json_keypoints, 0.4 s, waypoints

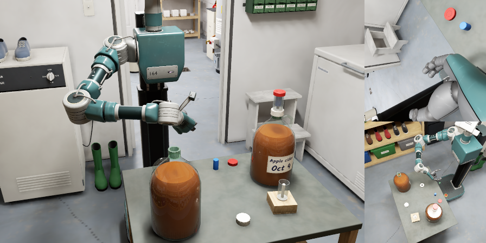R 282 69 222, -99 9 -11, 14 64 -76, 72, tips 15 3 124, 23 90 125, 6 90 125, -10 40 66, -21 39 60. Base. Camera 1525 -220 792, -88 20 -43, 23 97 -1
{"arm": {"points": [401.1, 58.9, 234.5, 275.8, 40.0, 256.4, 288.6, 98.7, 186.7], "thumb": [15.1, 3.2, 124.4], "index": [23.4, 90.1, 125.2], "middle": [6.3, 90.4, 125.4], "ring": [-9.9, 40.1, 65.9], "little": [-21.5, 39.2, 60.1]}, "base": [0.0, 0.0, 0.000]}

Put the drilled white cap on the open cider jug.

{"arm": {"points": [432.8, 40.4, 231.9, 309.4, 23.5, 200.4, 348.8, 85.7, 146.0], "thumb": [15.3, 3.7, 124.2], "middle": [6.3, 90.9, 125.4], "ring": [-10.4, 40.2, 65.9], "little": [-21.2, 39.2, 60.2]}}
